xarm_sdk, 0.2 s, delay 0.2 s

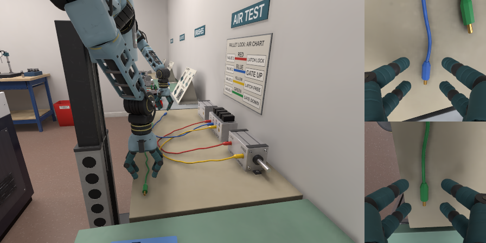R 134 -375 60, 0 0 -100, 100 -6 0, 41, tips 19 -29 131, 19 28 131, -19 29 131, -19 -28 131. L 263 360 58, 0 0 -100, -91 42 0, 40, tips 19 29 131, 19 -28 131, -19 -28 131, -19 28 131. Base. Camera 155 -936 418, 16 93 -33, 98 -17 0
right.set_servo_cartesian([134.1, -374.9, 59.6, 179.7, 0.1, 86.7])
right.set_gripper_position(309)
right.move_thumb(18.6, -28.5, 131.1)
right.move_index(18.6, 28.3, 130.9)
right.move_middle(-18.6, 28.6, 130.9)
right.move_ring(-18.6, -28.0, 130.7)
left.set_servo_cartesian([263.2, 360.0, 58.4, -180.0, 0.1, -114.7])
left.set_gripper_position(307)
left.move_thumb(19.0, 28.7, 131.2)
left.move_index(18.6, -27.9, 131.1)
left.move_middle(-18.6, -28.0, 131.1)
left.move_ring(-18.6, 28.4, 131.1)
base.move(0.0, 0.0, 0.0)

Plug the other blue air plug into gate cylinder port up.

right.set_servo_cartesian([132.3, -375.7, 57.3, 180.2, 0.0, 86.3])
right.set_gripper_position(311)
right.move_thumb(19.0, -29.2, 131.2)
right.move_index(18.6, 28.4, 130.9)
right.move_middle(-18.6, 28.3, 130.9)
right.move_ring(-18.6, -28.7, 130.6)
left.set_servo_cartesian([263.1, 360.6, 57.0, -180.0, 0.3, -114.5])
left.set_gripper_position(306)
left.move_thumb(19.0, 29.5, 131.3)
left.move_index(18.6, -27.8, 131.2)
left.move_middle(-18.6, -27.9, 131.2)
left.move_ring(-18.6, 28.6, 131.1)
base.move(-0.1, 0.0, 0.0)
